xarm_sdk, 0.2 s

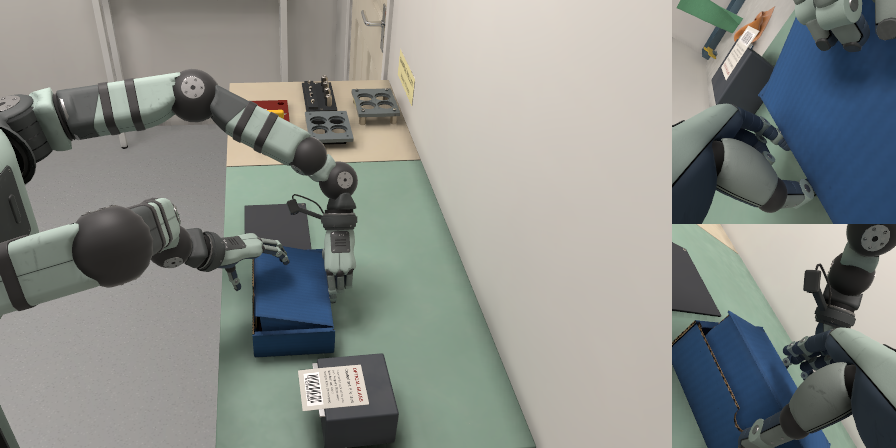R 469 153 97, 29 19 -94, 78 52 35, 81, tips 10 -4 104, 18 89 104, 3 90 105, -10 90 102. L 608 160 50, 0 0 -100, -11 99 0, 22, tips 14 -15 104, 14 -63 105, 6 -36 62, -8 -34 55. Base. Camera 603 -710 878, 1 79 -61, 100 2 3
right.set_servo_cartesian([469.2, 153.0, 96.6, 159.7, 0.1, 123.7])
right.set_gripper_position(850)
right.move_thumb(10.2, -4.2, 104.4)
right.move_index(17.7, 88.6, 104.4)
right.move_middle(3.0, 89.5, 105.0)
right.move_ring(-10.1, 90.1, 102.2)
left.set_servo_cartesian([608.1, 160.2, 50.0, -179.9, -0.1, -173.9])
left.set_gripper_position(230)
left.move_thumb(14.1, -15.1, 104.5)
left.move_index(14.1, -62.7, 105.2)
left.move_middle(5.7, -36.4, 61.9)
left.move_ring(-8.4, -33.9, 55.1)
base.move(0.0, 0.0, 0.0)

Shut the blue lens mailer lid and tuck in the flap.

right.set_servo_cartesian([458.8, 141.0, 96.4, 165.8, -2.8, 123.5])
right.move_thumb(12.8, -9.5, 103.6)
right.move_index(17.9, 88.9, 104.0)
right.move_middle(2.9, 89.7, 105.0)
right.move_ring(-10.0, 90.3, 102.2)
left.set_servo_cartesian([608.2, 160.1, 49.7, -179.9, -0.1, -174.0])
left.set_gripper_position(228)
left.move_thumb(12.7, -14.8, 104.5)
left.move_index(13.1, -62.7, 105.2)
left.move_middle(5.7, -36.4, 61.8)
left.move_ring(-8.3, -33.9, 55.2)
